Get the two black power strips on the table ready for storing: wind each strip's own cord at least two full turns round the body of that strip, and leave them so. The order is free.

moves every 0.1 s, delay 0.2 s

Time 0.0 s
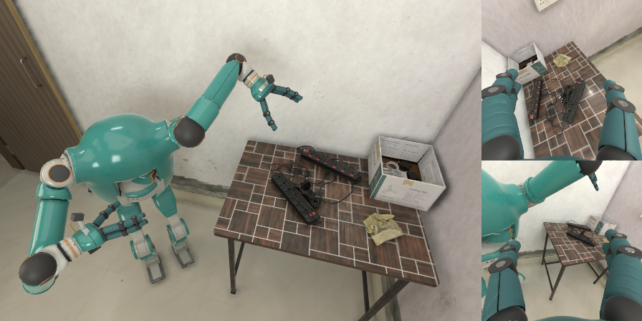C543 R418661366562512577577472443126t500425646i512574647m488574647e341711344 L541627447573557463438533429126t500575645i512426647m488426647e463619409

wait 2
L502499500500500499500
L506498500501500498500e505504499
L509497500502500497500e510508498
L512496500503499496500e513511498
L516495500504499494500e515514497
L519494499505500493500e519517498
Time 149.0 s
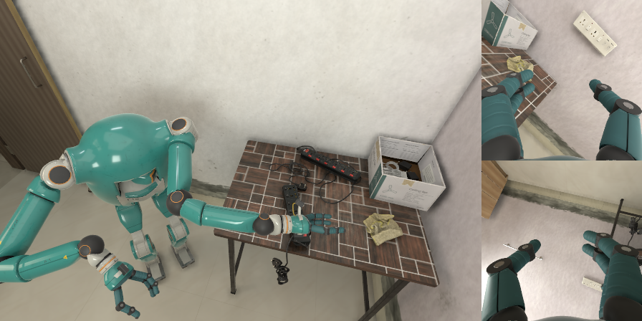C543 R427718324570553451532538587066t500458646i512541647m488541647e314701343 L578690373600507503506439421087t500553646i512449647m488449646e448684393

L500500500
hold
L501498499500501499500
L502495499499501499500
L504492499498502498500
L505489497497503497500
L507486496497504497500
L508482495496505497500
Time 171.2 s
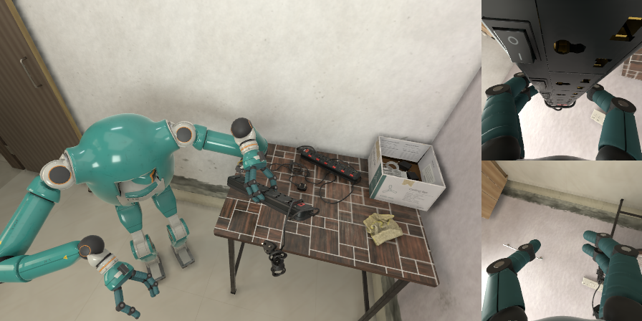C543 R427718324570553451532537587066t500458646i512541647m488541647e314701343 L521660382530551419569546555062t500539645i512461646m488461646e520691469

L497481501489507513500
L497482501489507513500
L497482501489507513500e495511487
L498483501489507512500e495511486
L498484501489506512500e495511488
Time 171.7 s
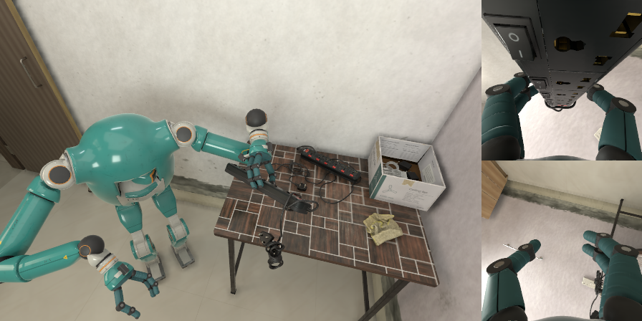C543 R427718324570553451532538587066t500458646i512541647m488541647e314701343 L519650382505539408560572535062t500540645i512461646m488461646e519695465

L498485501489506513500e494510488
L499485502489506513500e493510488
L499486502489506514500
L499487501489506513500
L500488501489506513500
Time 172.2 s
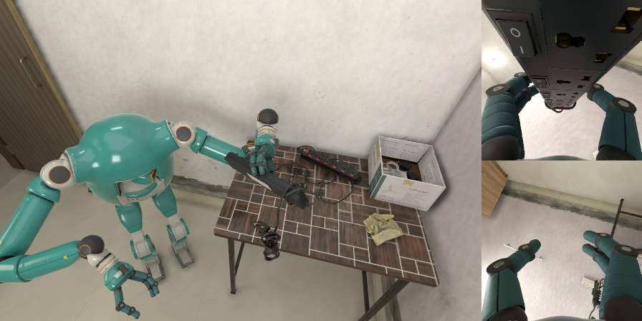C543 R427718324570553451532538587066t500458646i512541647m488541647e314700343 L518641383486520403542590512062t500540645i512461646m488461646e515700458

L500488501489505514500
L500488501489505514500
L501489501489505513500
L502490501489504513500
L502490501489504513500
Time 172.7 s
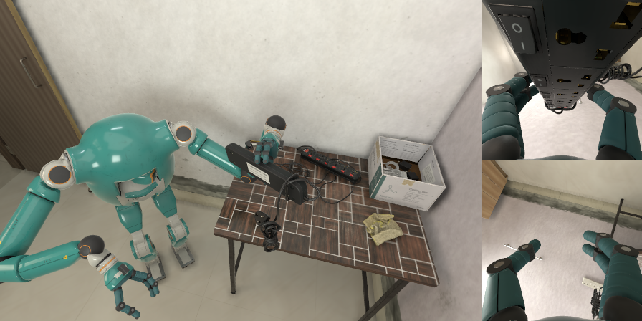C543 R427718324569553451532537587066t500458646i512541647m488541647e314701343 L518634383474495403516598490062t500540645i512462646m488461646e511707451

L502491501489504513500e487511483
L503491502488504513500i500525495e485512482
L504492501488504512500e485511484
L505493501489504512500e484510485
L505495502489504513500e483511484
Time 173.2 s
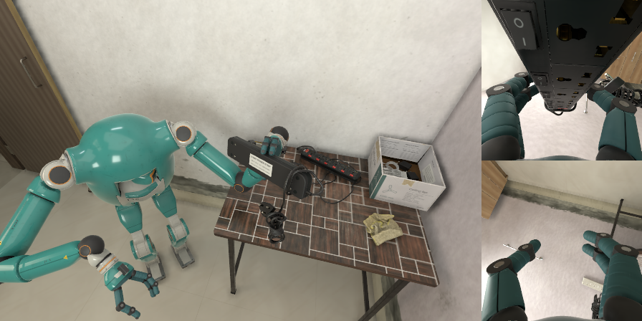C543 R427718324569553451532537587066t500458646i512541647m488541647e314701343 L520629384472468409490595470062t500540645i512462646m488462646e504713443

L505495502488503513500e482511484
L505494501488503513500e482509484
L506493501489504513500e482506483
L506495501489504513500e481505483
L507496501489503513500e480505483
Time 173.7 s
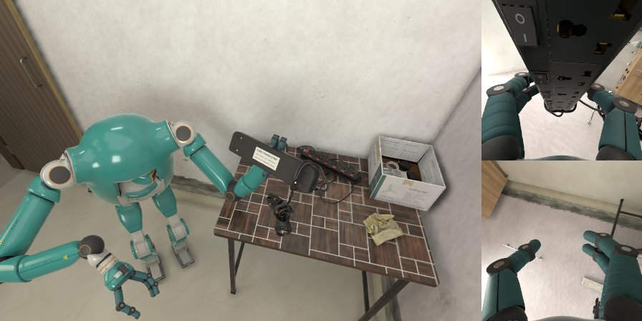C543 R427718324569553451532538587066t500458646i512541647m488541647e314701343 L523626385477444420465581453062t500540645i512462647m488462646e495719435

L506495501489503513500
L506495502488504513500
L506495502488504512500
L507496501489503513500
L507496501489503513500
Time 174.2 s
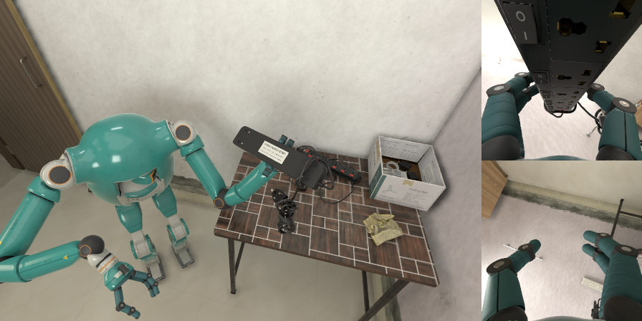C543 R427718324569553451532538587066t500458646i512541647m488541647e314701343 L528624387489425435443558442062t500540645i512462647m488462646e484721427

L507497501489503513500
L507497501489503513500
L507497502489503513500e477496483
L507498503489502513500e476495483
L506498502490502513500e478495485
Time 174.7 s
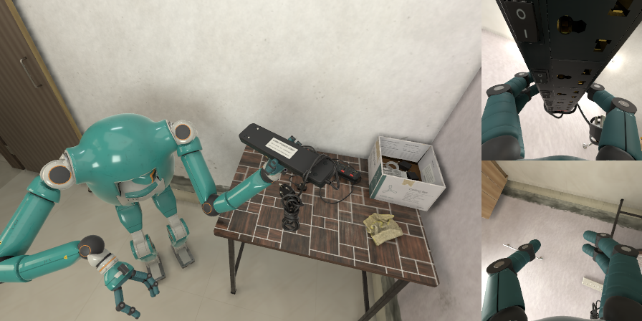C543 R427718324569553451532538587066t500458646i512541647m488541647e314701343 L532622388507413451428529437062t500540645i512462647m488461646e473721419

L505499502491503511500e480494487
L504499502492502509500
L503499501494501506500
L501499501496501503500
hold
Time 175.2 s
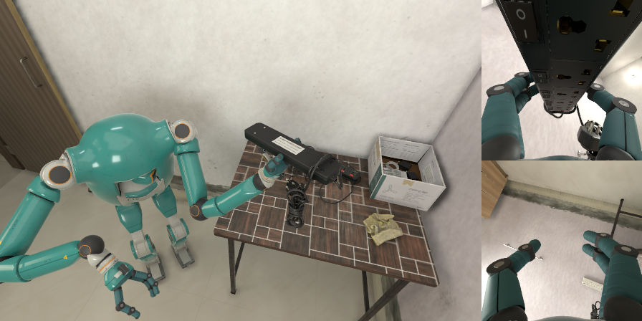C543 R427718324569553451532538587066t500458646i512541647m488541647e314700343 L536623389525410465422503437062t500540645i512462647m488461646e461718412

L500498500
L500498500500500500500
hold
hold
hold
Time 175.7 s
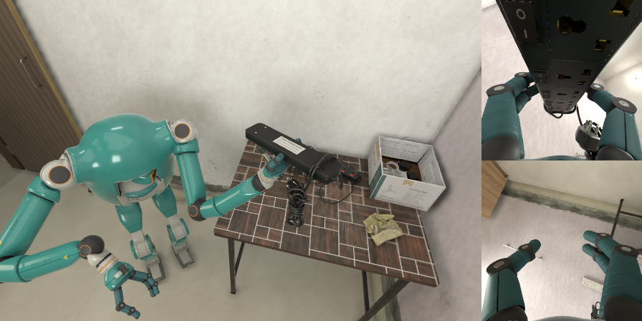C543 R427718324569553451532537587066t500458646i512541647m488541647e314701343 L536623389526410466422500438062t500540645i512462647m488461646e460718411

hold
hold
L499497501
hold
hold
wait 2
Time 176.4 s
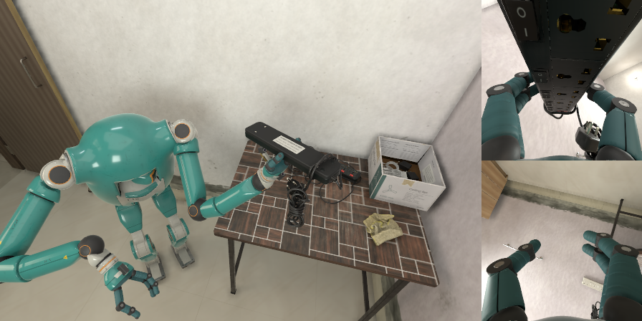C543 R427718324570553451532537587066t500458646i512541647m488541647e314701343 L536622389526410466422500438062t500540645i512462647m488461646e460718411

hold
L500498500499500500500
L501499501497501502500
L503500502494502504500
L504500504491504506500
L505500505489506508500
